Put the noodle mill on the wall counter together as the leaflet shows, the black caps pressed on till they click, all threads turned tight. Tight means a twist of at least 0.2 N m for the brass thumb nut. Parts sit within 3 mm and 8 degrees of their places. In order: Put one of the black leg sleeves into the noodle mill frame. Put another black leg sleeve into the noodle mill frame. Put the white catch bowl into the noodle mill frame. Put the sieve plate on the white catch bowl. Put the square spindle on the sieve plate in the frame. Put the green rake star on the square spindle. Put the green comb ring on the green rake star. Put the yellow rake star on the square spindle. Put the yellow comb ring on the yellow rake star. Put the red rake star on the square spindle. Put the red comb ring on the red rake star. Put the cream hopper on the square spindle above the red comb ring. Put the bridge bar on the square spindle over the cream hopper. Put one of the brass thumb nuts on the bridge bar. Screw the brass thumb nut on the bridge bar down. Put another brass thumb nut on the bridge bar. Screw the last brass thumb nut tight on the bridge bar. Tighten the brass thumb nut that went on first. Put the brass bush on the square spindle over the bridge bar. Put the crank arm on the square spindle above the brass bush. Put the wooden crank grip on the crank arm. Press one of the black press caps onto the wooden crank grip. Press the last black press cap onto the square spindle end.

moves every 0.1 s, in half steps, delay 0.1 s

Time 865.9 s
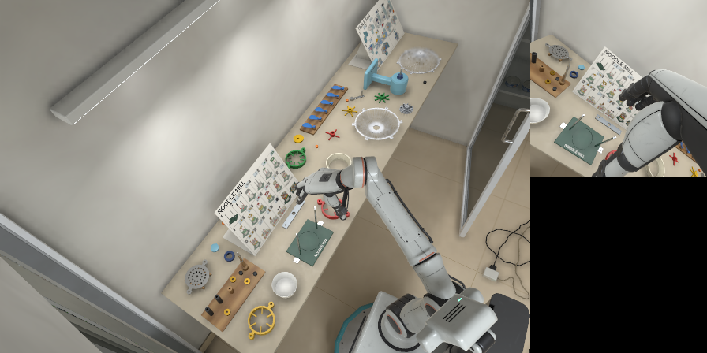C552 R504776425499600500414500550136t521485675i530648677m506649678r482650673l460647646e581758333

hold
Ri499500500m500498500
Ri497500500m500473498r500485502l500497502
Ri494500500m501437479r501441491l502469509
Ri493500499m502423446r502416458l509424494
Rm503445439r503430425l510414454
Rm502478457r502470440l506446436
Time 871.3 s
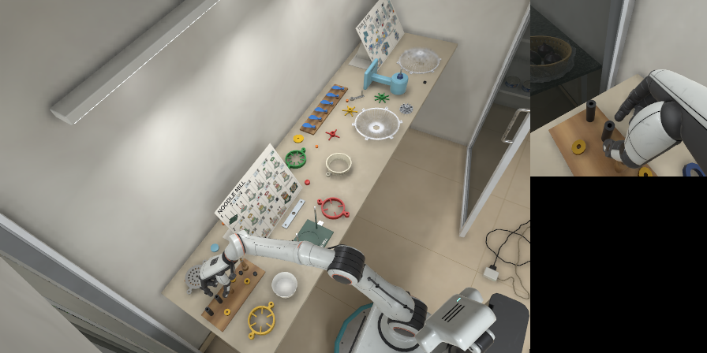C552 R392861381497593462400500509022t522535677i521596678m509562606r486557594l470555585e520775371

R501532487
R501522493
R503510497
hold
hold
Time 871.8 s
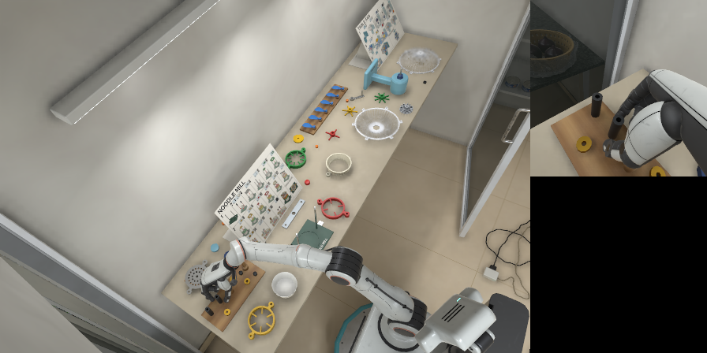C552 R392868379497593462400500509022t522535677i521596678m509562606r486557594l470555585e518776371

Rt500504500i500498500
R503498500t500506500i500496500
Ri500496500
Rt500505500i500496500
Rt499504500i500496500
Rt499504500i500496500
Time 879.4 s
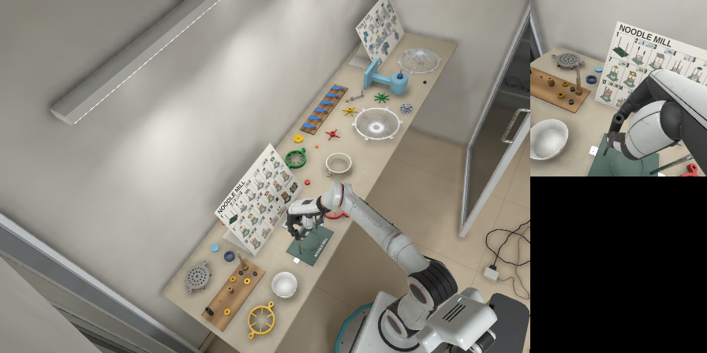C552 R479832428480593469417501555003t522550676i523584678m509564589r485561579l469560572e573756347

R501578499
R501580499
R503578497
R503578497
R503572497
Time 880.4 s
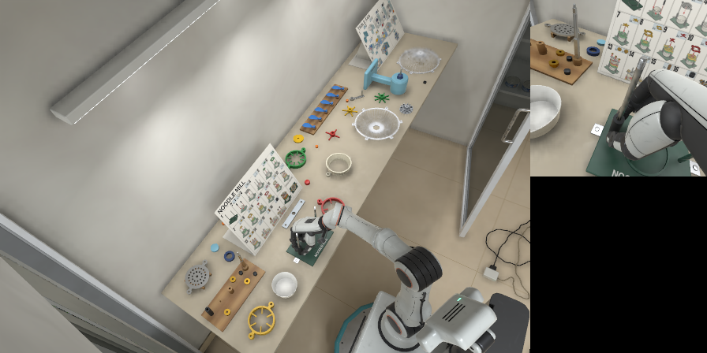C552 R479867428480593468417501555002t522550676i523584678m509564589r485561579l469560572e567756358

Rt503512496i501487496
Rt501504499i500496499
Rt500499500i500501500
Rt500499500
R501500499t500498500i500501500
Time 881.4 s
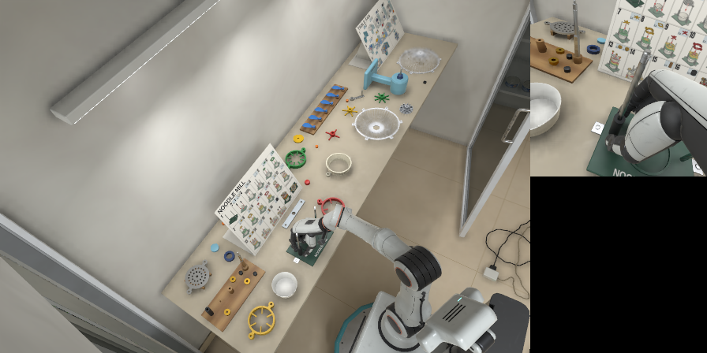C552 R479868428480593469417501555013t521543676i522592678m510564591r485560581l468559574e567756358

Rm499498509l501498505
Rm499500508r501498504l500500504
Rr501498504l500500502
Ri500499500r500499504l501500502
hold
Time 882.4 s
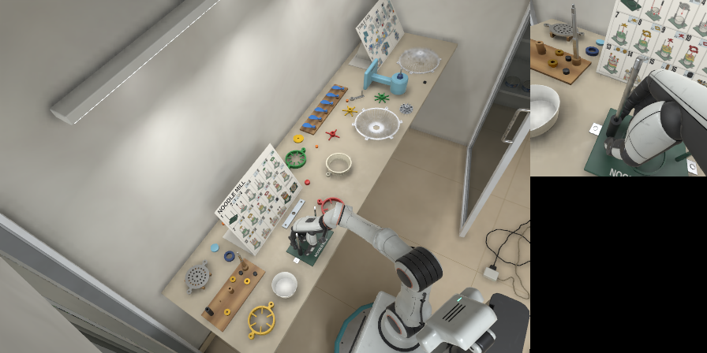C552 R480865429480593469417500555019t521539676i522596678m509562605r486557593l469556584e568756357

R493404487499496499500
R484396474499494499500
R478398468500494500500
R478396468500494500500
R477394467499494499500
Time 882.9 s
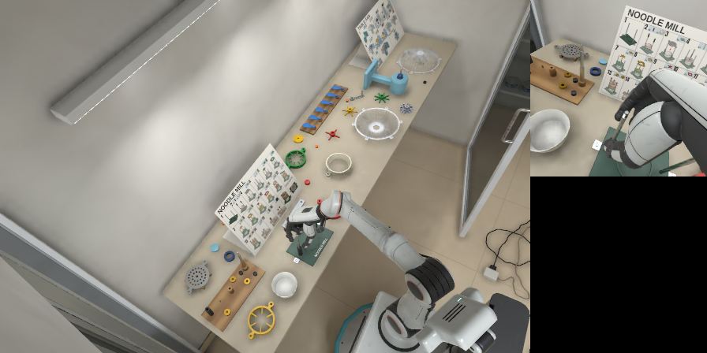C552 R477839425481593468415500553023t521535676i522597678m509562605r486557594l469555584e573756348

R477394467497494500500
R477396469499494501500
R477396469499492501500
R478396468
R477396467497494500500
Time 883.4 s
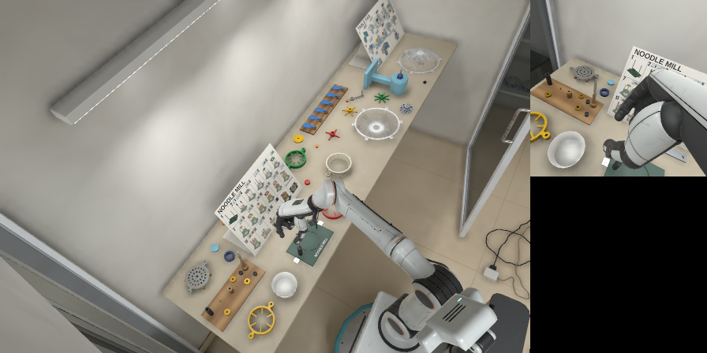C552 R472811416483593468412500548023t521535676i522597678m509562605r486557594l469555584e576756344

R471400464499492501500
R461408463500492500500
R445420456497490500500
R431436451497490500500
R418456447499488501500
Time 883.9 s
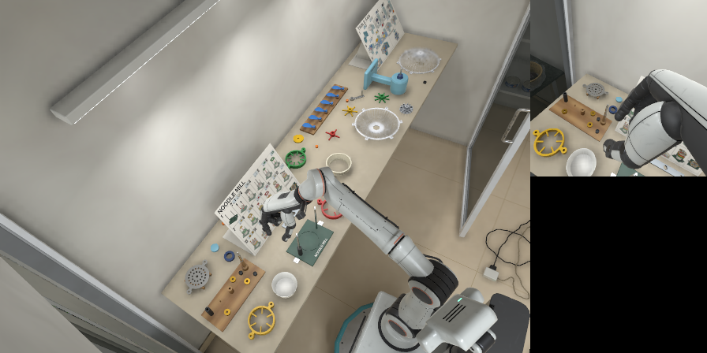C552 R462785405486593466409501542023t521535676i522597678m509562605r486557594l469555584e573756348

R410472444500488503500
R404494444497490503500
R407510447497490503500
R405528451499488504500
R410542458499490504500
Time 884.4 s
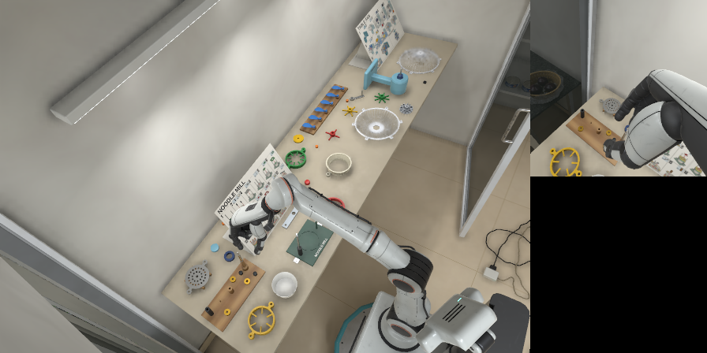C552 R438779390490593465405502532023t521535676i522597678m509562605r486557594l469555584e560757357

R417560465497492503500
R427574472499492504500
R436588480499492504500
R446596487500494503500
R450598491500496503500
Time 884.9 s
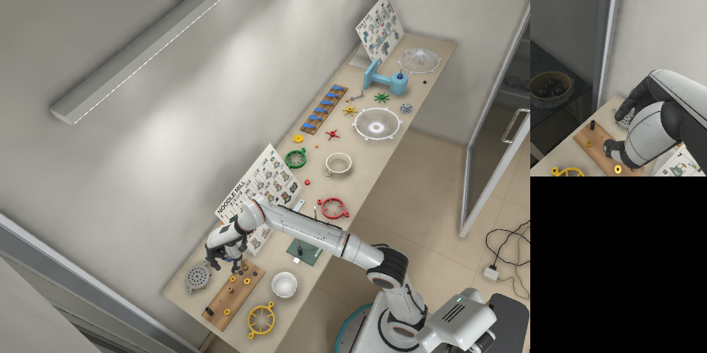C552 R416796380493593463403502523023t521535676i522597678m509562605r486557594l469555584e546760361

R453600491499494504500
R452602493499494504500
R452602493500496503500
R453600491500496503500
R453600491500494503500
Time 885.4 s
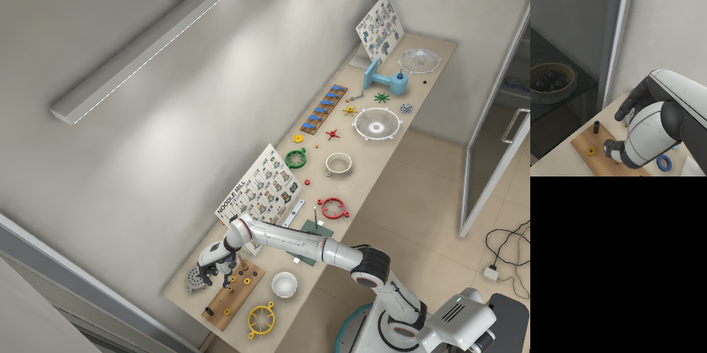C552 R402822377495593463401501517023t521535676i522597678m509562605r486557594l469555584e535765364

R453600494499496501500
R453600494499496501500
R456592494500496503500
R462580494502496504500
R474560498
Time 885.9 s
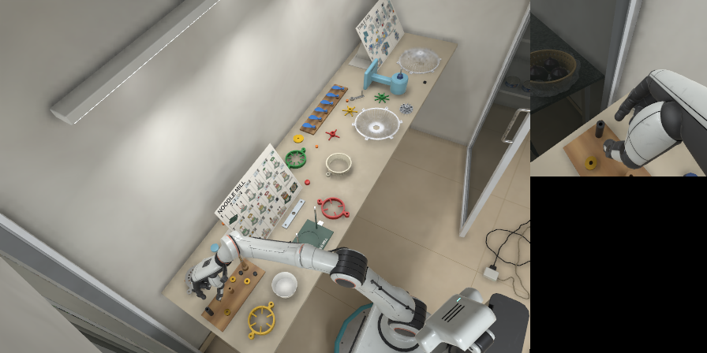C552 R388849374498592462401502511023t521535676i522597678m509562605r486557594l469555584e520774368

R484538502500500503500
R494518503
hold
hold
hold
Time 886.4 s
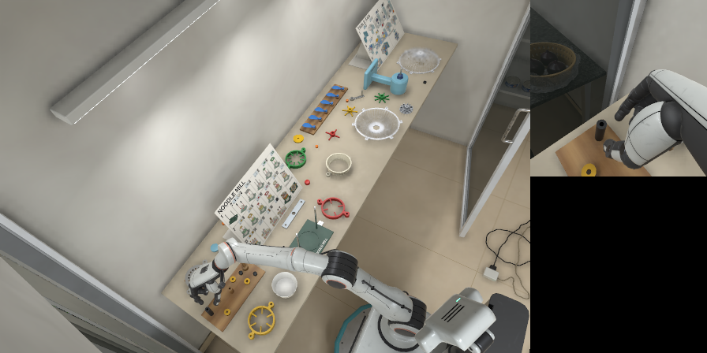C552 R384858373497592462400501509023t521535676i522597678m509562605r486557594l469555584e515779369

R501498501500500500500
R503500500
R503506491
R502516483
R499526475
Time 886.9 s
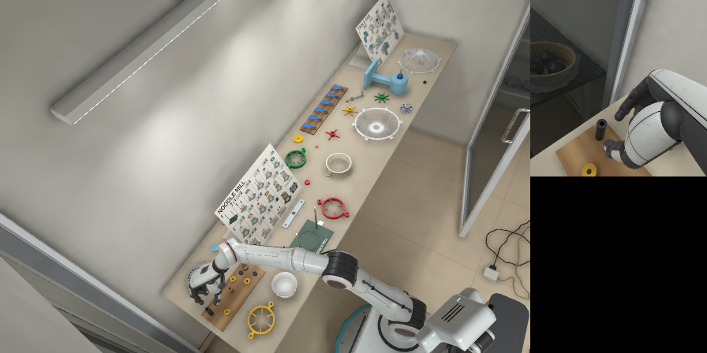C552 R384859373497592462400501509023t521535676i522597678m509562605r486557594l469555584e515779369

R501532470
R502530477
R503520489
R503510497
hold
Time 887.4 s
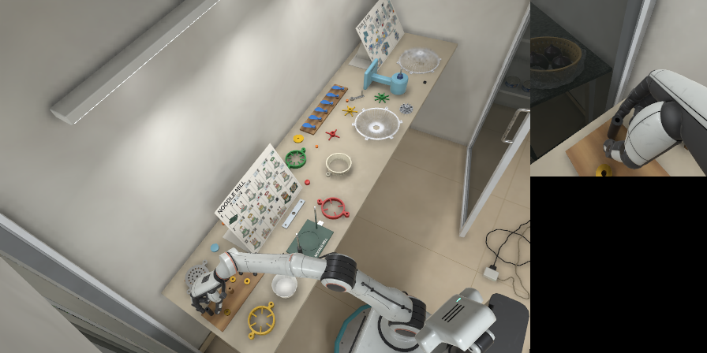C552 R383867367497592462400501509023t521535676i522597678m509562605r486557594l469555584e514779367

hold
Rt500503500i499499500
Rt500505500i499497500
Ri500496500
Rt500504500i500496500
Rt500503500i500496500
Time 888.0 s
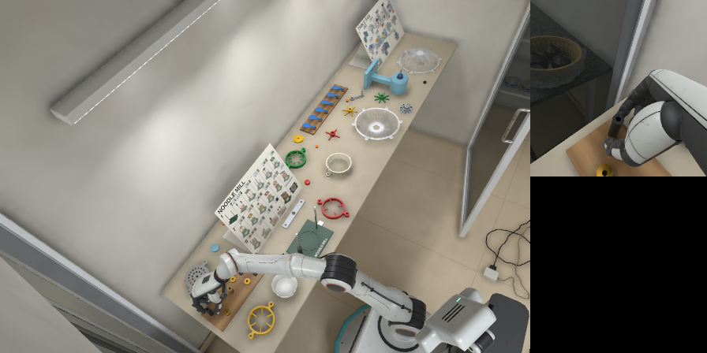C552 R383867367497592462400501509018t521540676i521595678m509562605r486557594l469555584e514779367

Rt500503500i500496500
Rt500503500i500496500
Rt500503500i500495500
Rt500503500i500495500
Rt500503500i500495500
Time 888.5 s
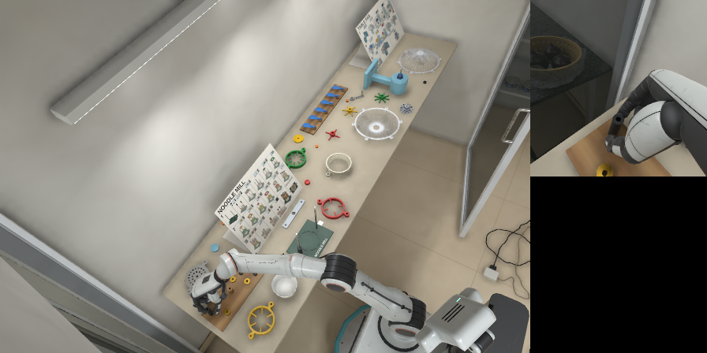C552 R383867367497592462400501509010t521544676i522590678m509562605r486557594l469555584e514779367

Rt500503500i501495500
Rt500503500i501495500
Rt500499500i500499500
Rt501506498i501494498m500500499r500500499l501500499
Rt501513496i501488495m500500495r500500496l501501496
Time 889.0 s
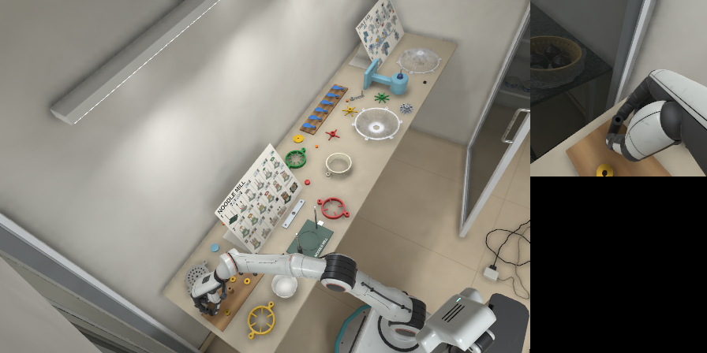C552 R383867367497592462400501509005t521546677i523584679m509562605r486557594l469555584e514779367

Rt502517495i503484494
Ri502485495m500500495r500500496l501501496
Rm500500496r500500496l501501497
Rt502516495m500500496r500500496l501501497
Rm500500496r500501496l500501497
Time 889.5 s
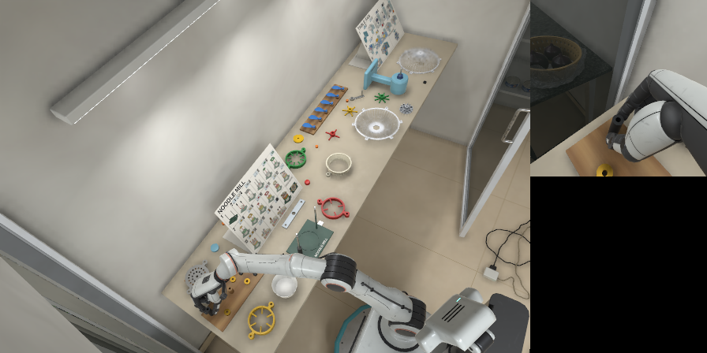C552 R383867367497592462400501509003t521548676i523582678m509562599r486557588l470557579e514779367

Rm500500496r500501496l500501497
Rm500500496r500501496l500501497
Rm500500496r499501496l500501497
Rm500500496r499501497l500501497
R504496501
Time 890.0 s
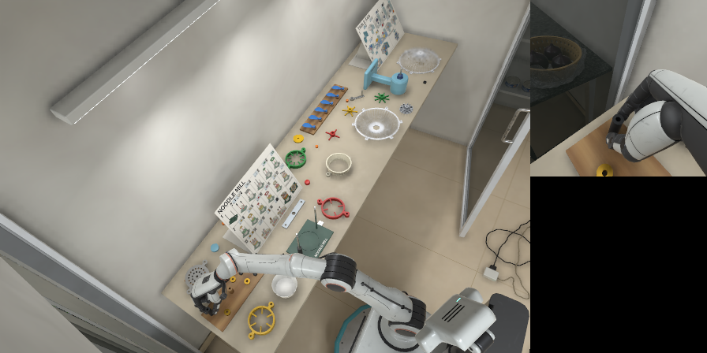C552 R383867367497592462400501509003t521548676i522582678m509563593r486558582l470559574e514779367

Rm500501497r500502499
hold
hold
R504480501r499502499
R507460504
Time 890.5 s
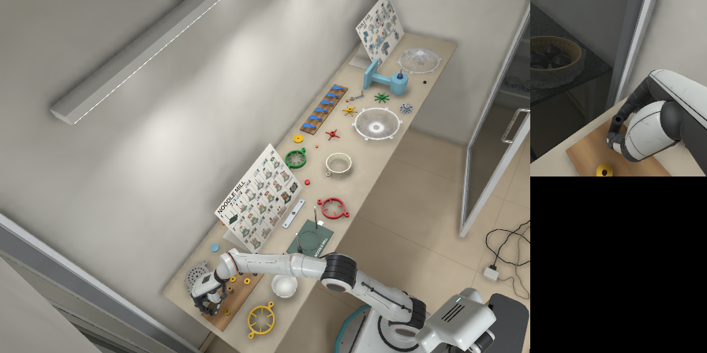C552 R384867367497592462400500509003t521548676i522583678m509564589r486560580l469559572e514779367

R519440515501504501500
R536434526500508500500
R552426538500510500500
R566426549500512500500
R572426552499512499500
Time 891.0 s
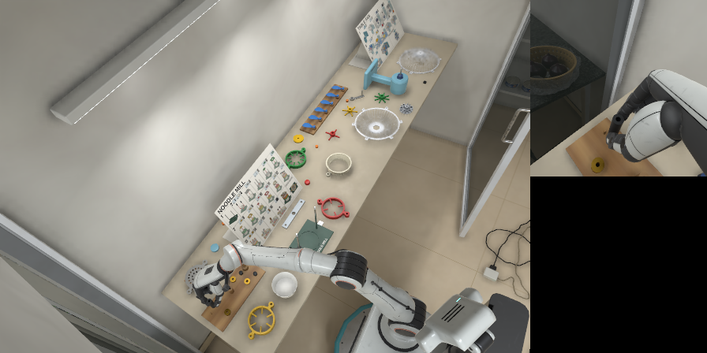C552 R390852372494593463401500515003t521548676i522583678m509564589r485561579l469559572e523772366

R571428554500512497500
R571426554500514497500
R572430552500514497500
R575438555501514499500
R581444560501514499500
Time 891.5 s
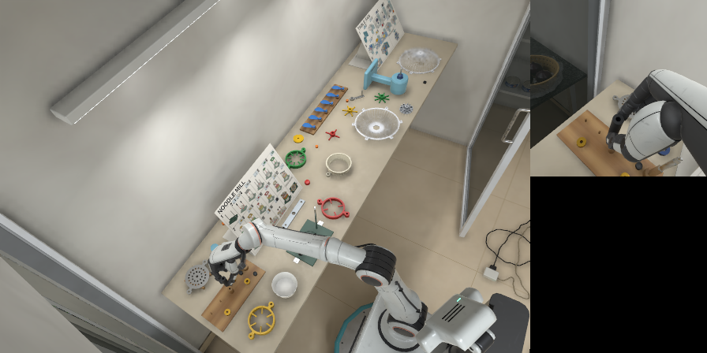C552 R409833387489592463404499528003t521548676i522583678m509564589r485561579l469559572e542762364

R585454564500514497500
R588464564500516497500
R588476564500516497500
R591484564500516497500
R592494569501516496500
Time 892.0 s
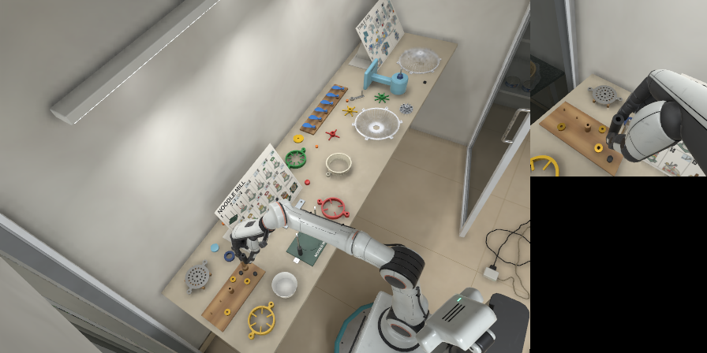C552 R430822404483592465409499542003t521548676i522583678m509564589r485561579l469559572e558757359

R592498569501516496500
R591500567500516497500
R591498567500516497500
R592496569500518497500
R595496568501518499500
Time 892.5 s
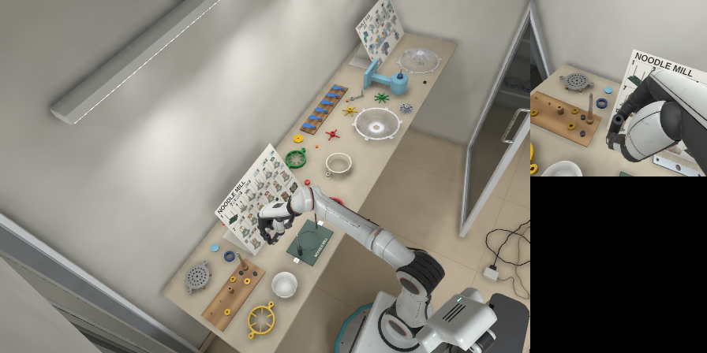C552 R454821422478592468417500556003t521548676i522583678m509564589r485561579l469559572e568756354

R592492566501516499500
R591490567501516496500
R591488570501516496500
R592488569500518497500t503515496
R592484569500518497500
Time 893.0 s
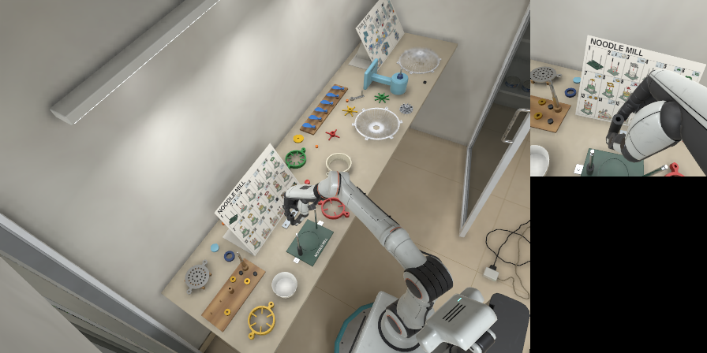C552 R478819441473592472428500569003t521548676i522583678m509564589r485561579l469559572e572756350

R589482566500516497500
R584486563500516497500
R572492555501514499500
R549508536501508499500
R523520516500504497500
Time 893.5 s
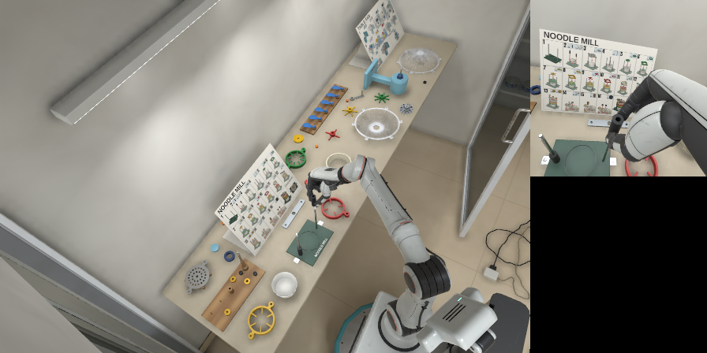C552 R500815459469592477439500579003t522548676i522583678m509564589r485561579l469559572e571756351

R506516506
R501506501
hold
hold
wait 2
R499500499
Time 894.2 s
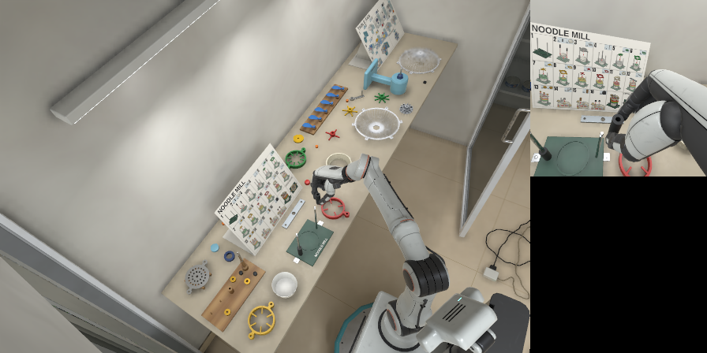C552 R503818461470593477441501580003t522548676i522583678m509564589r485561579l469559572e571756353

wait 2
R501500499
hold
R500500497
R493502493
R486506486
R483508483
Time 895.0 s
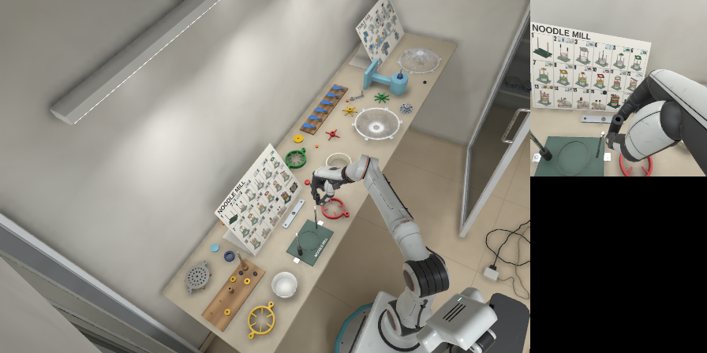C552 R502818460470593477441501580003t522548676i522583678m509564589r485561579l469559572e571756352

R484510485
R491512492
R497514497
R500516500
R501518499
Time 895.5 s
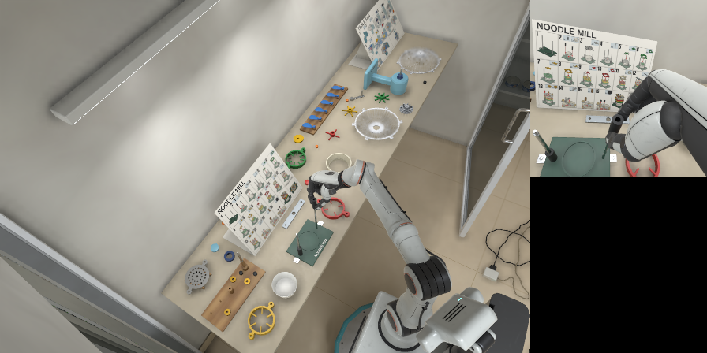C552 R499821458470593477441501580003t522548676i522583678m509564589r485561579l469559572e571756351

R501514499
R501512499
hold
hold
R500506500
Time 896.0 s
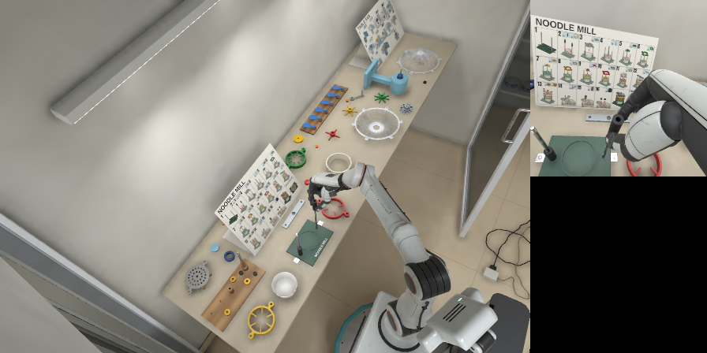C552 R499824458470592477441500580003t522548676i522583678m509564589r485561579l469559572e571756351

R500502500
hold
hold
hold
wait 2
R499504499
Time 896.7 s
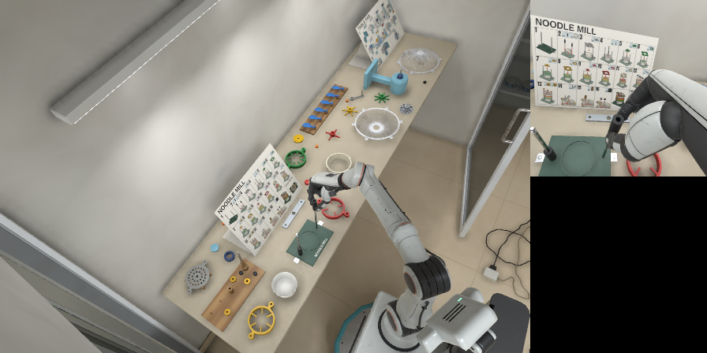C552 R499824458470593477441501580003t522548676i522582678m509564589r485561579l469559572e571756351

hold
hold
R500498497
hold
R503498497
